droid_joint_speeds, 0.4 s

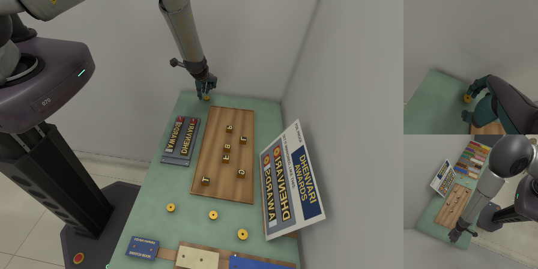R joints -31 75 21 85 -47 -8 2, 388 455 54, -1 -1 -100, 20 98 -1, 35, tips 15 22 125, 24 72 126, 6 73 125, -10 40 66, -22 39 59. Torso joints 866. Base. Camera 546 -294 610, -14 67 -73, 98 22 1

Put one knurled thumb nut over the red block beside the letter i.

[-0.43, 0.09, -0.42, -0.14, 0.64, -0.11, 0.18, 0.62, 0.000, 0.000, 0.000, 0.000, 0.000, 0.000, 0.000, 0.000, 0.000, 0.000, 0.000, 0.000, 0.000, 0.000, 0.000, 0.000, 0.000, 0.000, 0.000]
